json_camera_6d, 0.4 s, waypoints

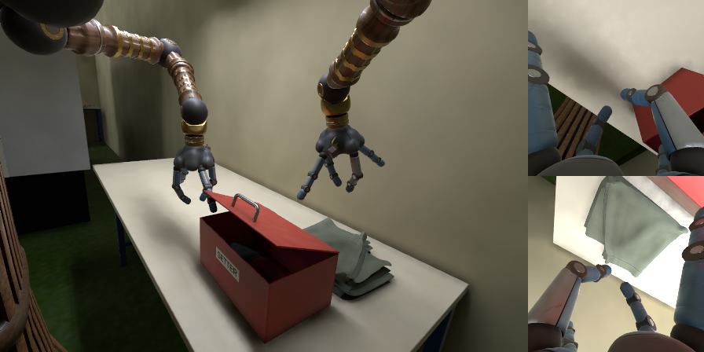R 238 23 792, 21 90 39, -38 -29 88, 30, tips 0 -25 179, 145 0 158, 0 25 179, -145 0 158. L -232 73 891, -6 96 29, 81 -12 57, 30, tips 0 25 179, 146 0 158, 0 -24 179, -145 0 158. Base. Camera 496, 6 -96 -28
{"right": {"position": [0.238, 0.023, 0.792], "rotation": [-0.900, 0.331, -0.284, -0.384, -0.293, 0.876], "gripper": 0.030, "thumb": [0.000, -0.025, 0.179], "index": [0.145, 0.000, 0.158], "middle": [0.000, 0.025, 0.179], "ring": [-0.145, 0.000, 0.158]}, "left": {"position": [-0.232, 0.073, 0.891], "rotation": [-0.576, -0.271, 0.771, 0.815, -0.116, 0.568], "gripper": 0.030, "thumb": [0.000, 0.025, 0.179], "index": [0.146, 0.000, 0.158], "middle": [0.000, -0.024, 0.179], "ring": [-0.145, 0.000, 0.158]}, "base": [0.000, 0.000, 0.000]}

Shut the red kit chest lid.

{"right": {"position": [0.235, 0.024, 0.816], "rotation": [-0.877, 0.379, -0.295, -0.414, -0.287, 0.864], "gripper": 0.029, "thumb": [0.000, -0.025, 0.179], "index": [0.146, 0.000, 0.158], "middle": [0.000, 0.025, 0.179], "ring": [-0.146, 0.000, 0.158]}, "left": {"position": [-0.234, 0.086, 0.892], "rotation": [-0.582, -0.269, 0.767, 0.811, -0.116, 0.574], "gripper": 0.030, "thumb": [0.000, 0.025, 0.179], "index": [0.146, 0.000, 0.157], "middle": [0.000, -0.024, 0.179], "ring": [-0.150, 0.001, 0.153]}, "base": [0.000, 0.000, 0.000]}
